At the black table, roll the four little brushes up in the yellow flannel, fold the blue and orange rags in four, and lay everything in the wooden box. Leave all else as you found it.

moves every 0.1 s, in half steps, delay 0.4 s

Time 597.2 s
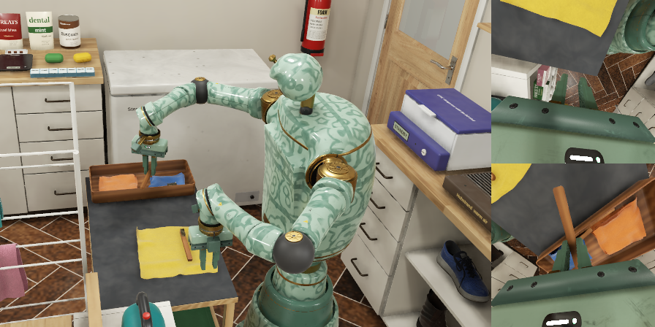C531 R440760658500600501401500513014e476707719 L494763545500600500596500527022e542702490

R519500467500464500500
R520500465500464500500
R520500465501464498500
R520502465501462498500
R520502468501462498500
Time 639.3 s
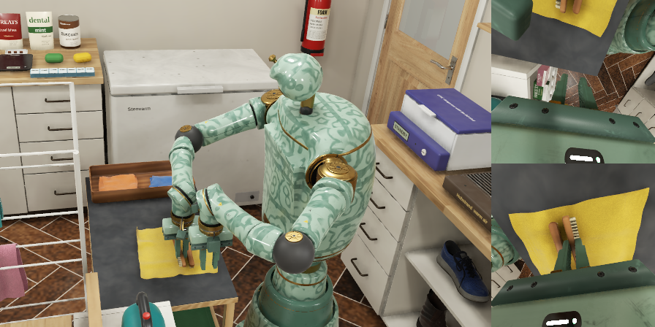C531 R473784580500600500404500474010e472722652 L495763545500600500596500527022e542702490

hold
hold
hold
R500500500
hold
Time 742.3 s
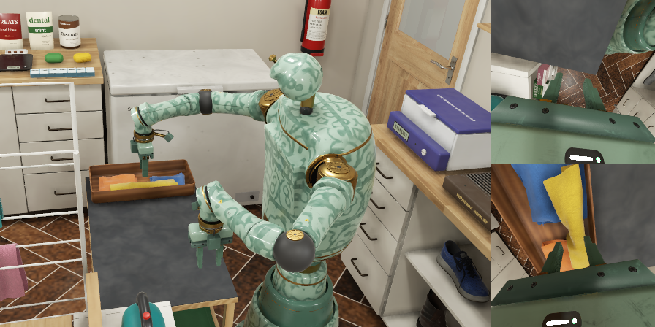C531 R433767672500600501528501404041e482719723 L495761545500600501596500528040e542701490

R504490498500502500539 L500498500500500500540
R506480495500504500500
R506474495500506500500
R507470493500506500500
R509468491500506500500
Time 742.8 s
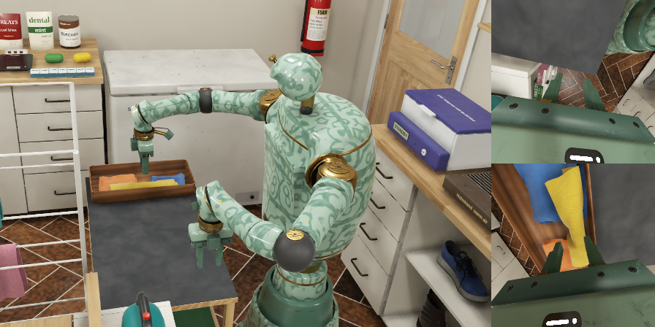C531 R433765672500600501527501404041e482718724 L495761545500600501596500528040e542701490

R511470491500508500500
R511472491500508500500
R513476489500510500500
R515482486500512500500
R518486481500514500500
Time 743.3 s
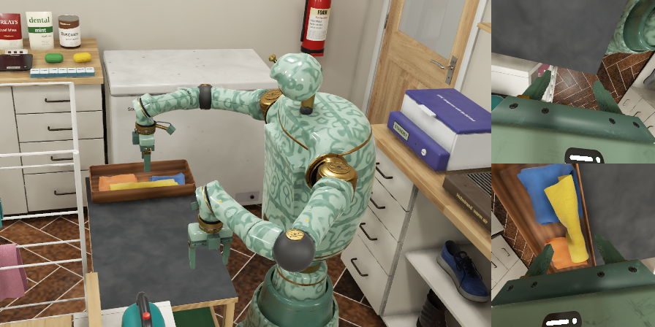C531 R435758670500600501522501402080e481715724 L494761545500600501596500528080e542701490

R525486476498516499500
R528488471498520499500
R533488467500524500500
R537488462500526500500
R539488459500526500500
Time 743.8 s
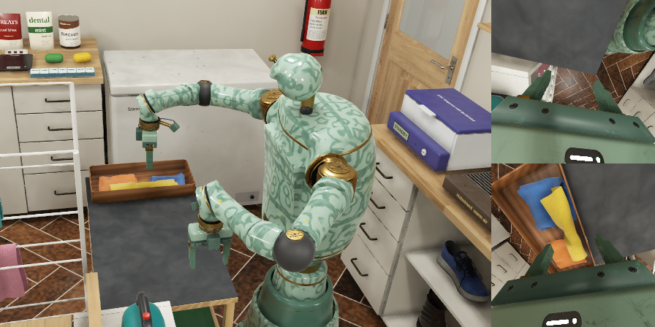C531 R439753666500600501511501401080e480711723 L494761545500600501596500528080e542701490

R542490459500528500500
R543490457500528500500
R544492455498528499500
R544492455498530499500
R542492459500530500500
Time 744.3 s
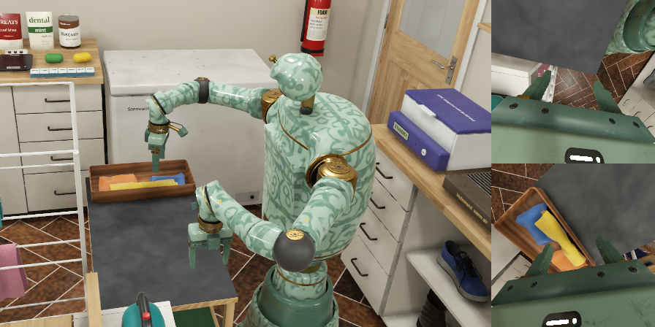C531 R448750656500600501488501401080e478708721 L494761545500600501596500528080e542701490

R541492460500526500500
R537494462498524499500
R534494466498522499500
R528494471500520500500
R523496477500516500500
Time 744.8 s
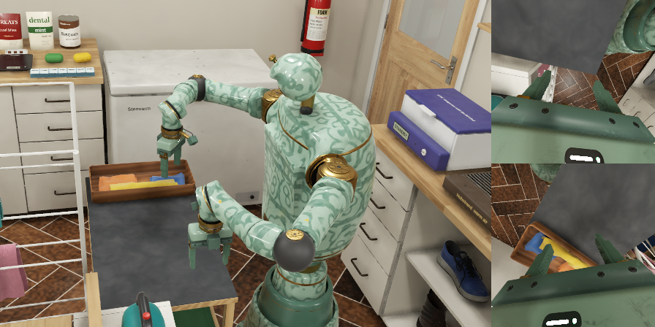C531 R459748645500600501462501408080e474703715 L494761545500600501596500528080e542701490

R518496481500512500500
R511498491
hold
R500498500
R500498500
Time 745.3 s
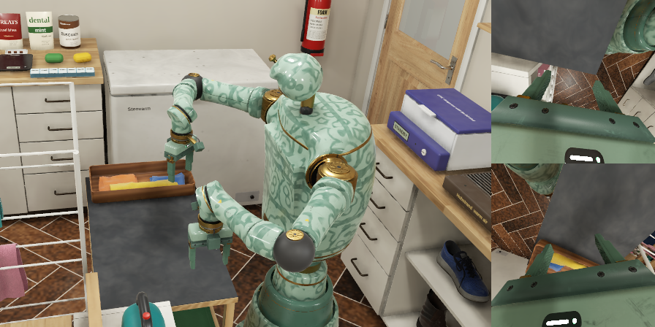C531 R467747636500600501445501417080e470699707 L494761545500600501596500528080e542701490

hold
hold
hold
hold
hold
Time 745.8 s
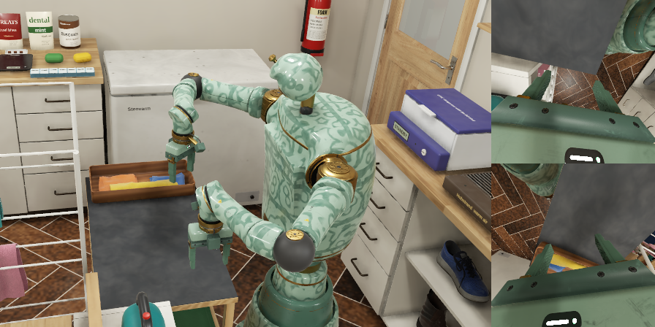C531 R468747636500600501444501417080e470699707 L494761545500600501596500528080e542701490

hold
hold
hold
hold
hold
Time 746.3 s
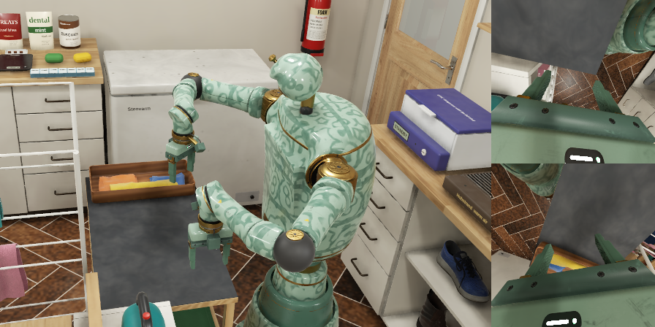C531 R468747636500600501444501417080e470699707 L494761545500600501596500528080e542701490

hold
hold
hold
hold
hold
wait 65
done
